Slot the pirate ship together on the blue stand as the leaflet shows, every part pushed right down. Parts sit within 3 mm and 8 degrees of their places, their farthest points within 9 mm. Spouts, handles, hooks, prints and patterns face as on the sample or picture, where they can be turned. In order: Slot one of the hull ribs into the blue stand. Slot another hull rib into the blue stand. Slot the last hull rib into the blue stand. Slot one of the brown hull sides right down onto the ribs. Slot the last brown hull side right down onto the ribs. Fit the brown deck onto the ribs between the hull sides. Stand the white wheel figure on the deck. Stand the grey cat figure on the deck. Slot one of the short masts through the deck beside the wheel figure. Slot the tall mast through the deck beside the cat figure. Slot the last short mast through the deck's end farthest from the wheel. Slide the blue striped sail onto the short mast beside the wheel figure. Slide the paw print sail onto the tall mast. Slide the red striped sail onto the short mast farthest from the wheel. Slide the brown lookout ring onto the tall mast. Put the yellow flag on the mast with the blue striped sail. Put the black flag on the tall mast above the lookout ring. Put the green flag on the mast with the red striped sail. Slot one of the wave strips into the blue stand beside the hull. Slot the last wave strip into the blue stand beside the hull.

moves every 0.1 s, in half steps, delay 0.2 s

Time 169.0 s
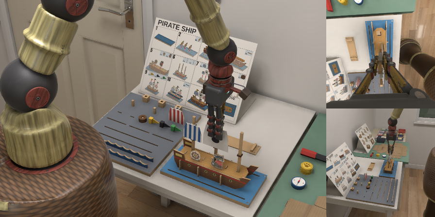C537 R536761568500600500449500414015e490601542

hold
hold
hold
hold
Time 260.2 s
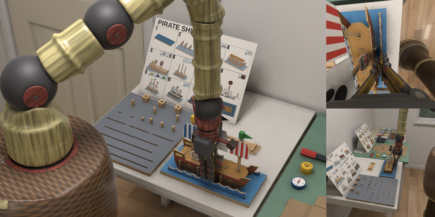C537 R529795557503600506450507414000e512623545

R492530499
R492528499
R502500500500500500500
hold
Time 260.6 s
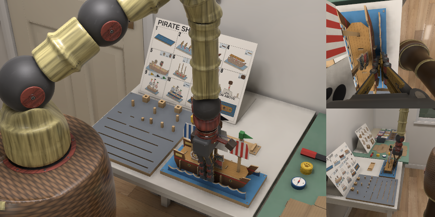C537 R529795557504600506450508414000e512623546

hold
hold
hold
R498500500
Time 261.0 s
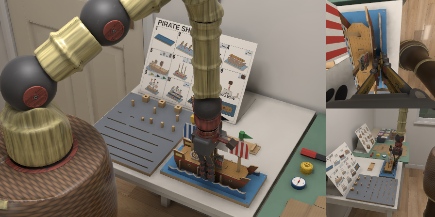C537 R529795557504600506450507414000e511623546

R496498500
hold
R494500500
R492502499
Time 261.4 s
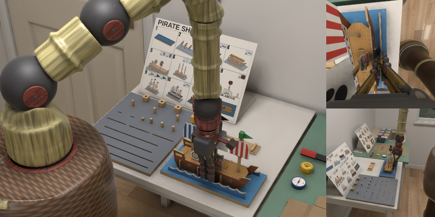C537 R529795557504600506450507414000e511623546

R488504501
R486504503
R484504505
R486506505
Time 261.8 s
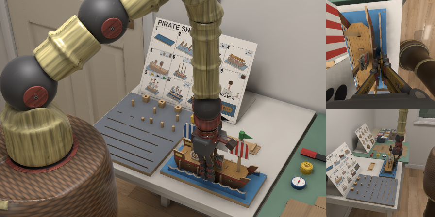C537 R529795557504600506450507414000e511623546

R488508503
R490510501
R492514499
R494520500
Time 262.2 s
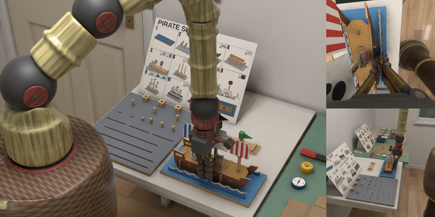C537 R528795558505600506450507414000e509623546

R496522500
hold
R496516498
R498510500
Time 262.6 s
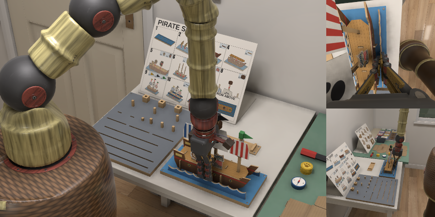C537 R528795558505600506450508414000e509623546

R498508500
hold
hold
R500500502
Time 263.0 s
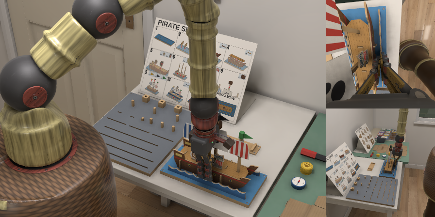C537 R528795558505600505450507414000e509623546

R498492504502498500511
hold
hold
R494496496500500500500
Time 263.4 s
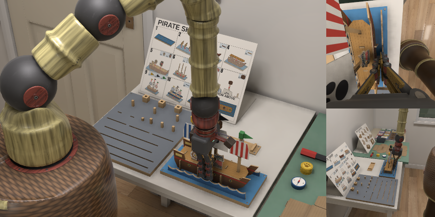C537 R528794558505600506450508413000e510622547

hold
hold
hold
R492500497498500500500
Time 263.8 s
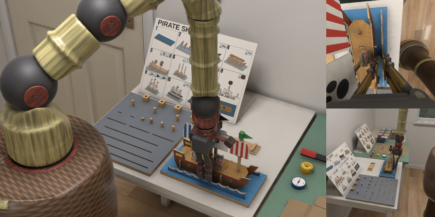C537 R528794558504600506451507413011e510622546

R492502495496500502500
R492510495494500502500
R492516497496500500503
R494520498498500500503
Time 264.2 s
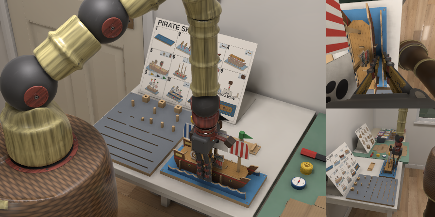C537 R528794558504600504451506413011e510622547

R494522498500500500489
R494514498
hold
hold
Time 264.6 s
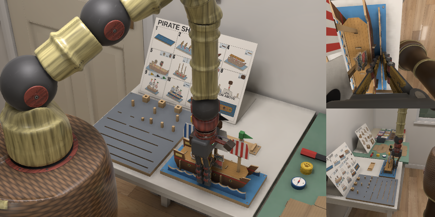C537 R528798557503600503450504413013e511625549

hold
hold
hold
R494494503500500496500
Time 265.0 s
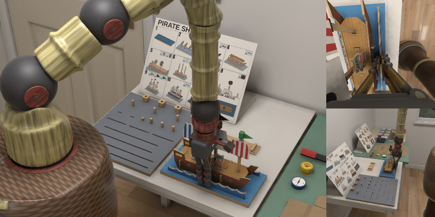C537 R527799557503600502450503413004e511626549

R492494505
R489494507
R489496507502500498500
R496498506504500502500
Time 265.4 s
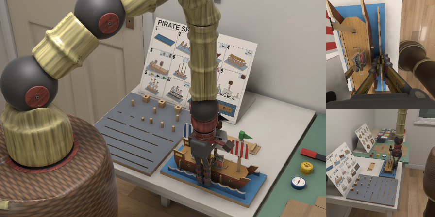C537 R527799557504600501450503413004e510626549

R496502504506500504500
R498506504
R498510502504500502500
R498512502504500502500
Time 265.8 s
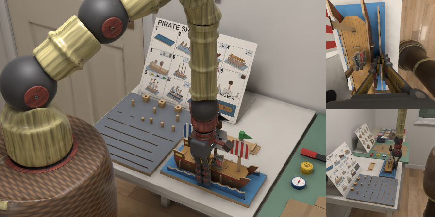C537 R527799557503600502450503413004e511626549

R498510504
R498506504
hold
R498500504
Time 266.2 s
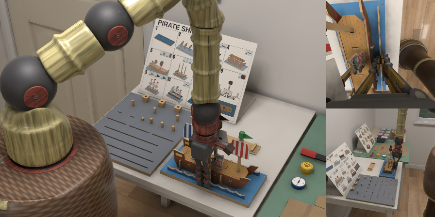C537 R527800557502600504450504414004e513628548

R498498504
hold
hold
hold
